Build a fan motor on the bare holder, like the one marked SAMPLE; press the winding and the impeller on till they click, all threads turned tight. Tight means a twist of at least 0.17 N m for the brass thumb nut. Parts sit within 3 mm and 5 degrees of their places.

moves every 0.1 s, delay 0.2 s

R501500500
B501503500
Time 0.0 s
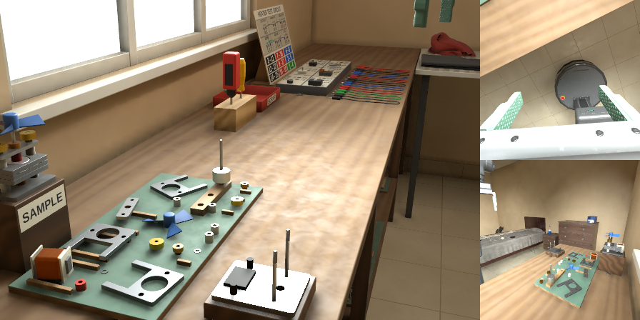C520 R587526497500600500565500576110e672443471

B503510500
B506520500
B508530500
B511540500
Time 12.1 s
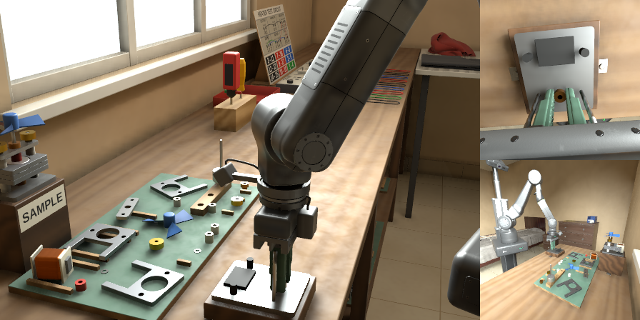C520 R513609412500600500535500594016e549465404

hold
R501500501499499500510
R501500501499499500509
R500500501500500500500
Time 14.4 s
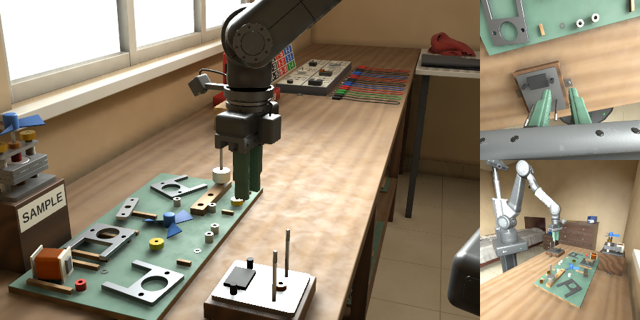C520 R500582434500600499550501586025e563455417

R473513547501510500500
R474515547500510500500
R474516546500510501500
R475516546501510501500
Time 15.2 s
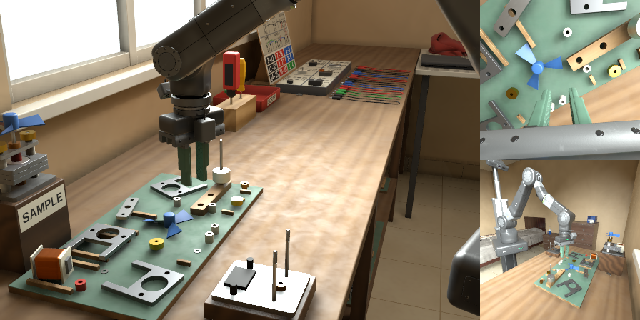C520 R477595475501600499574500567025e540474439

R483517530501507501500
R490512517501504501500
R497506507
R500501502500500500500
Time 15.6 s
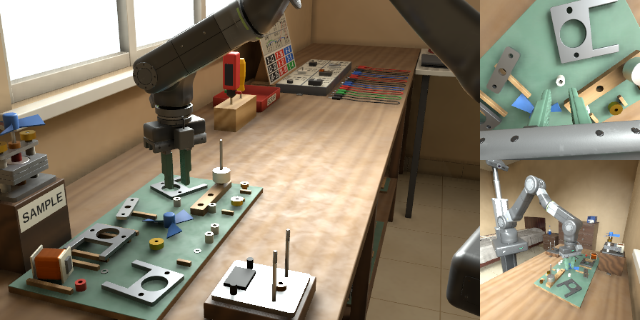C520 R468604491500600500582500557025e531488450

R501499500
hold
hold
hold
R501499499
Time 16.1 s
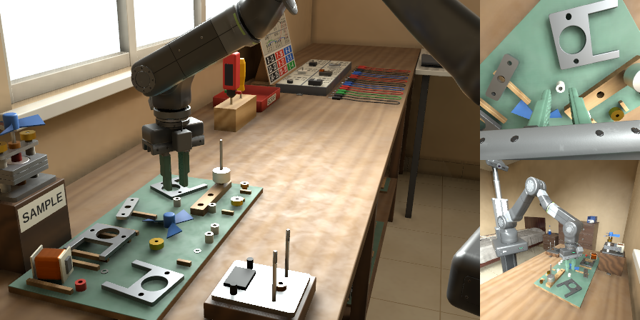C520 R468605492500600500582500557025e530491451

hold
R502499499
hold
hold
hold
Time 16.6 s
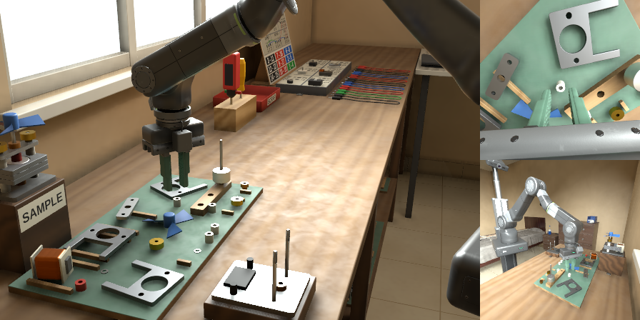C520 R468605492500600500582500557025e530491451

R501512500
R501524500
R501522500
R501511500
hold
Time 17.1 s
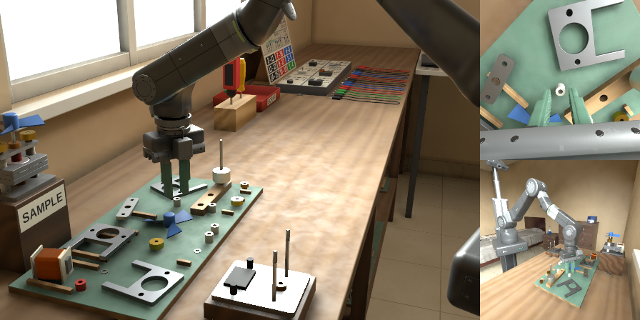C520 R468610492500600500582500557025e528494451

R501500500
R501499500500500501475
hold
R501499500500500500500
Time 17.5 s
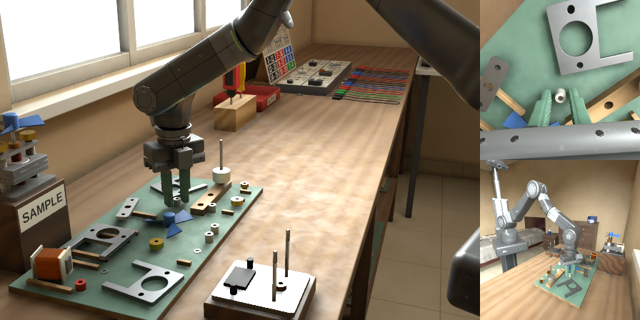C520 R468613492500600500582500557025e527495452

hold
R501499500
hold
hold
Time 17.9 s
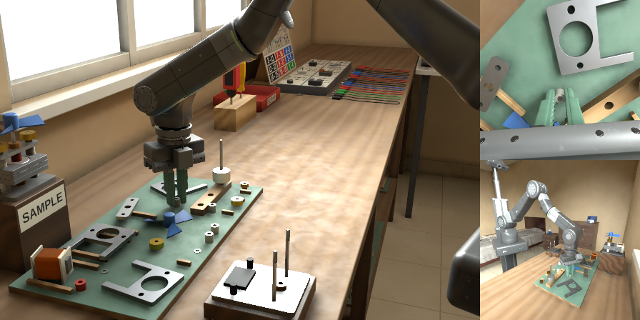C520 R468613492500600500582500557014e527495452

hold
R504489496500499500500
R507478489500498500500
R513474475500495500500
R520476462500492500500
R523478455500491500500
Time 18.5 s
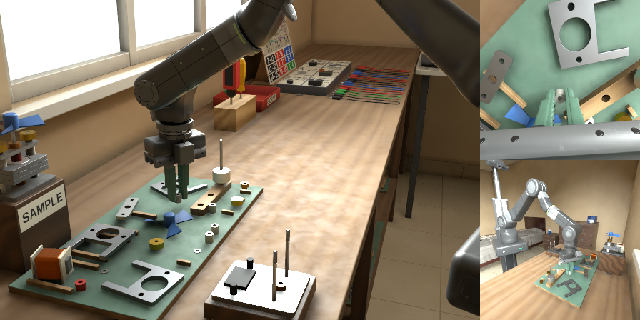C520 R469609490500600500582500558014e529491450

R524480454500491500500
R524483454500491500500
R525484453500491500500
R525484453499491499500
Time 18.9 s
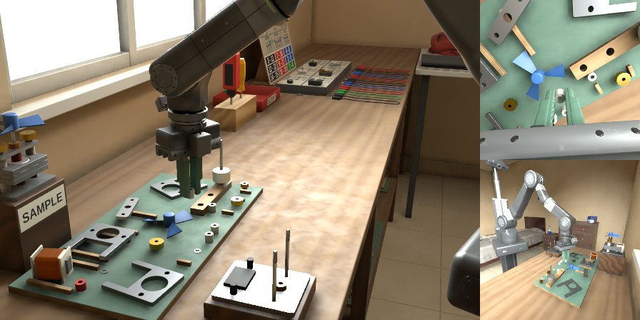C520 R478600471499600500574500568014e537477439

R525484453499490499500
R525485454500490500500
R525486453500491500500
R525487453499491500500
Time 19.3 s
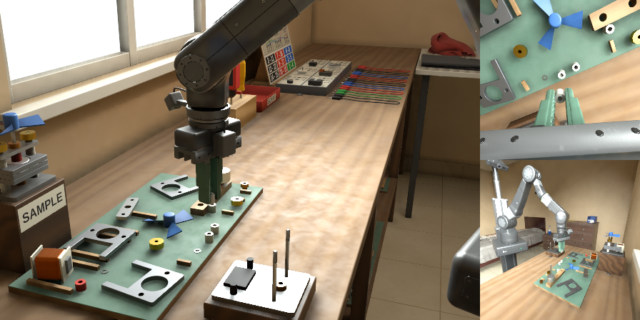C520 R488593451500600500563500578014e546466427

R525487453499490500500
R525487453500490500500
R525489452500491499500
R525491452499491499500
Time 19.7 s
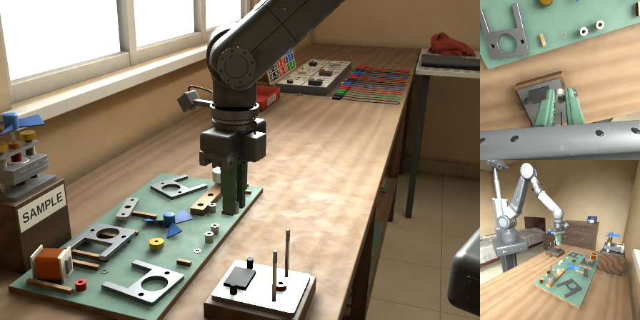C520 R498587430499600500551500586014e557458416

R524493455499491500500
R517498468499493500500
R509504482499496500500
R504505494
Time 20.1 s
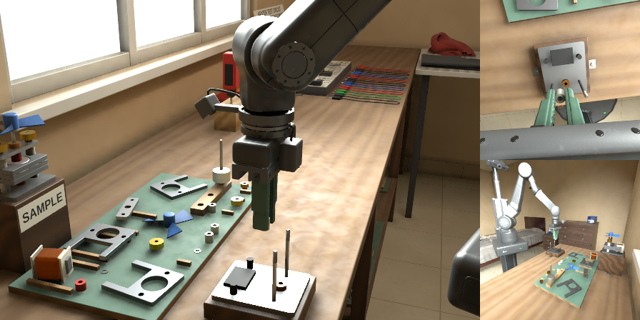C520 R508583409500600501539500592014e567453407

R502501499
hold
hold
hold
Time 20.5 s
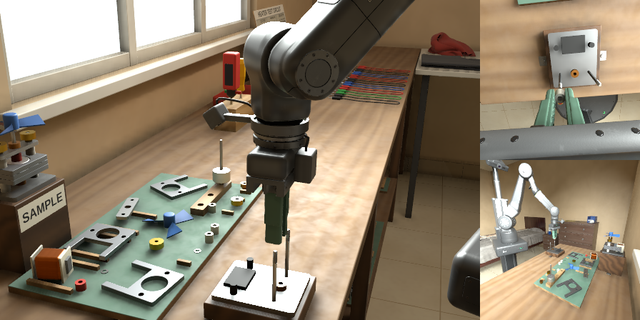C520 R510585404500600500535500594014e568453405

hold
R500500501
hold
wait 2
R501504501
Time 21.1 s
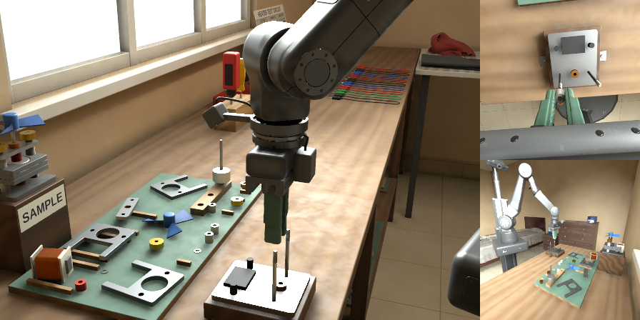C520 R510585404500600500535500594014e568453405

R501507501
R501506501
R501504500
R501505500
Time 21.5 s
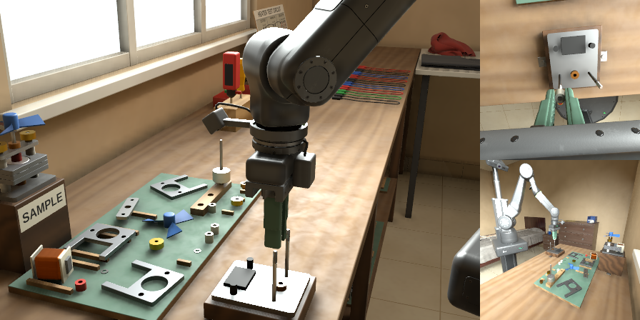C520 R510587404500600500535500594014e566454404

R501507500
R501505501
hold
hold
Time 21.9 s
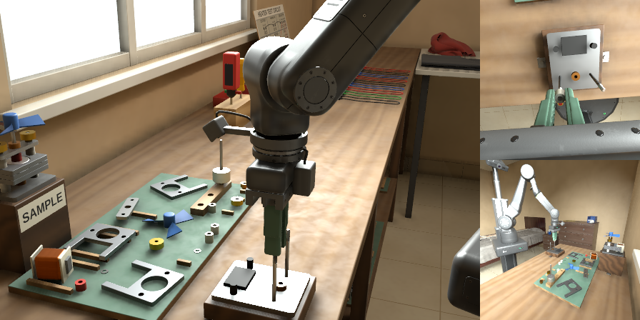C520 R510589404500600500535500594014e564455404

hold
R500510500
R500521500
R501526500
R501526501
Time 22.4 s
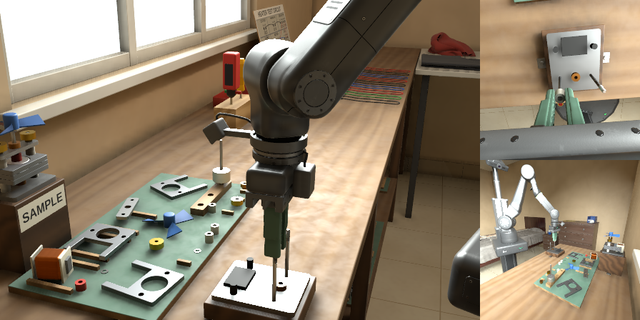C520 R510591404500600500535500594014e563456403

R501526501
R501524501
R501516500
R501508500500500500510
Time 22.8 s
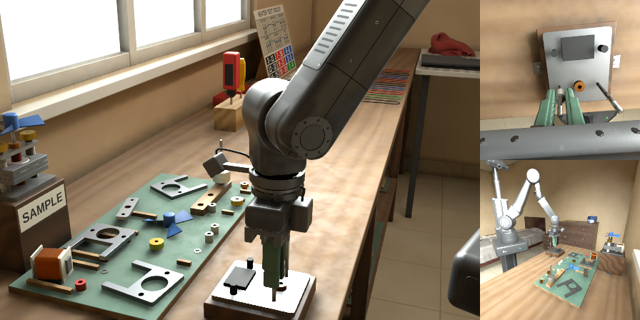C520 R510603404500600500535500594014e553462401

R501503501500500500509
R501500501
hold
hold
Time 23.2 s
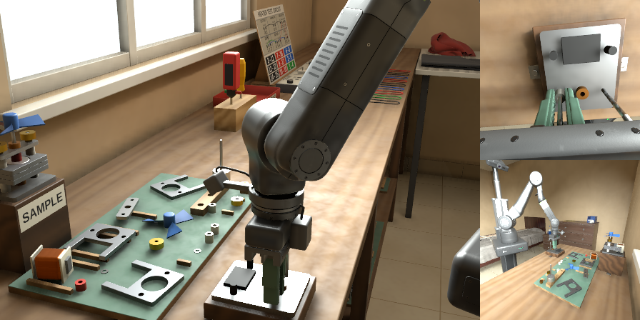C520 R510608404500600500535500594014e549465399

hold
hold
hold
hold
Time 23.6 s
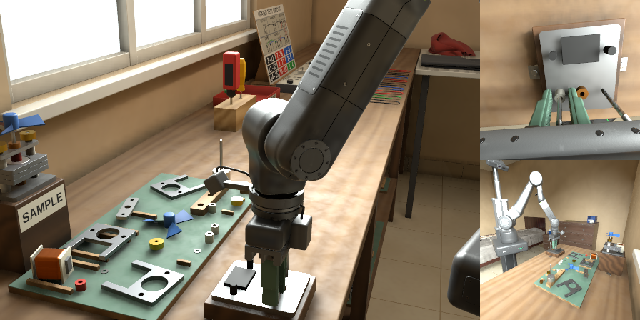C520 R510608405500600500535500594023e550465399

hold
R501488500
R501474500
R501460500
R500454502
R496460512500504500500
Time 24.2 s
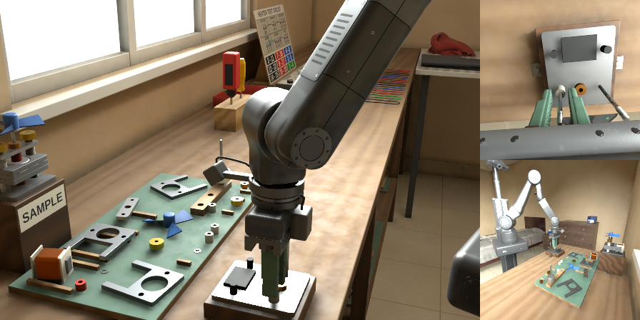C520 R510603404500600500535500594023e554462401

R492472524500508500500
R486489537500512500500
R483503544500515500500
R482511547500516500500
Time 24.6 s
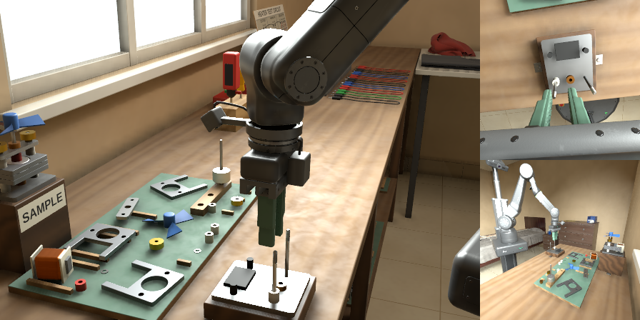C520 R508586409500600500541501591023e565454407

R482513547501516500500
R482514547501516500500
R483515546500516500500
R483516546500516500500
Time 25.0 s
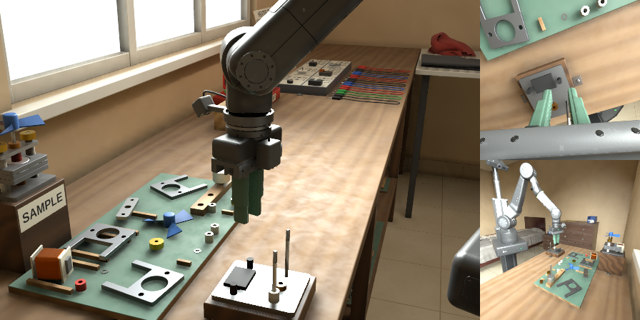C520 R501589429500600500561500579023e557458416

R483517545501515501500
R483519545501515501500
R485519542501514500500
R489517530500510500500
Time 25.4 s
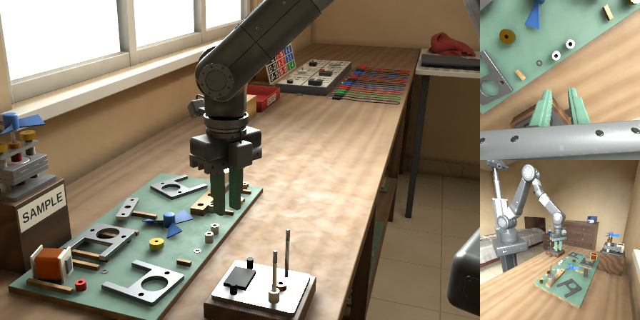C520 R493597449500600499578500563023e547466427

R494512516500506501500
R499505507
R501501502
hold
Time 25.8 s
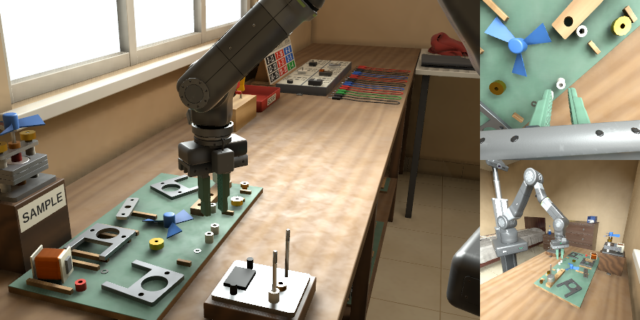C520 R488604463500600499587500550023e539474435

hold
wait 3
R501498499
hold
hold
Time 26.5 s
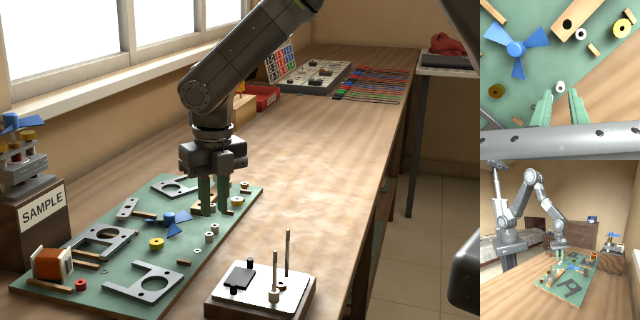C520 R488605463500600500587500549023e539474435

hold
R501513501
R501525501
R502522500
R502511500
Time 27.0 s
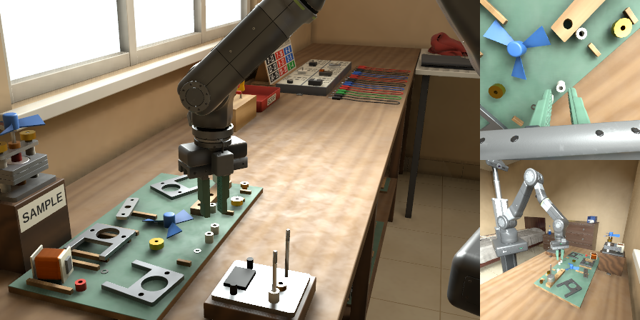C520 R488606463500600500587500549023e538475435

R502504500
hold
hold
R501499500500500500477
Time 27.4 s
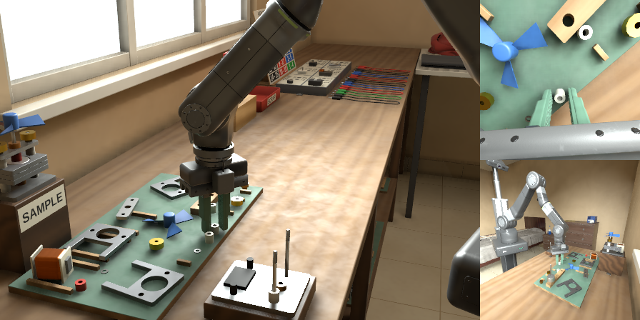C520 R488613463500600500587500549023e535479436

hold
hold
hold
hold
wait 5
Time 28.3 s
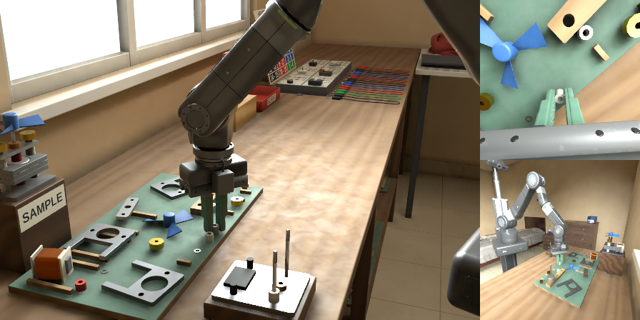C520 R488613463500600500587500549013e534479436

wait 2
R503489497500499500500
R507479492500497500500
R514473481500491500500
R521472471500486500500
R524472466500484500500
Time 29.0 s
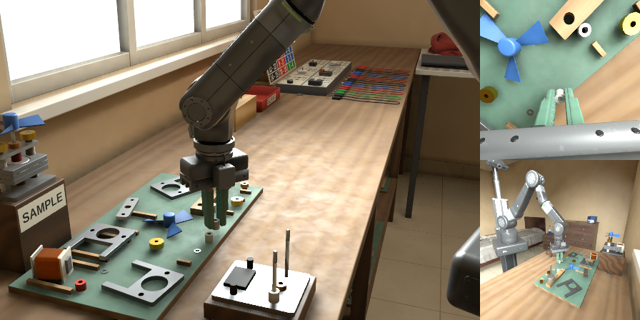C520 R489609462500600500586500551013e537476435

R524474464500484500500
R524476464500484499500
R525477464500483499500
R526478463499483500500
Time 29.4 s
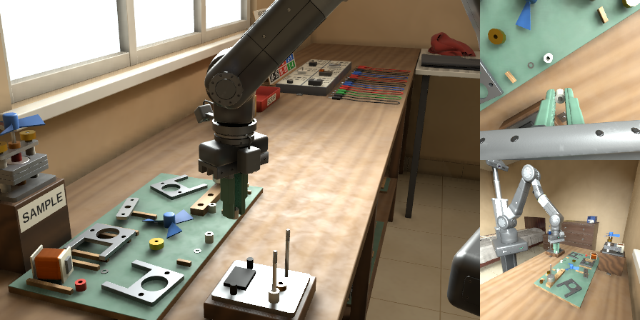C520 R498597447499600500572500569013e549464426

R526478463499483500500
R526480463500483500500
R525484464500484499500
R518493474499488499500
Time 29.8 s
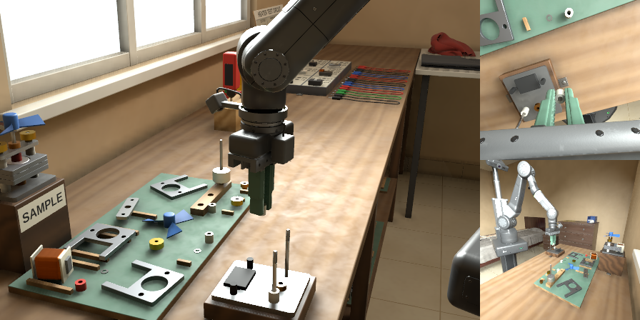C520 R508588431499600500552500585013e562455417

R510501486499493500500
R504503495
hold
R501500501
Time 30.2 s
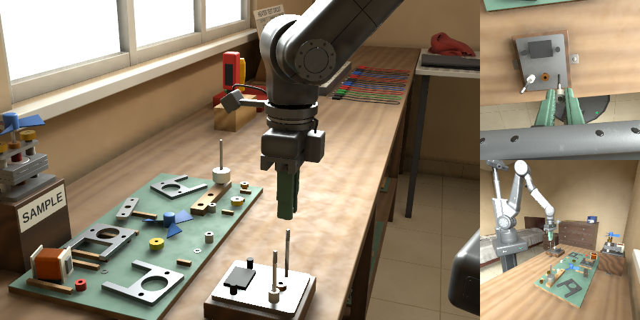C520 R516584420500600500536500593013e570451412

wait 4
R500500501
hold
hold
hold
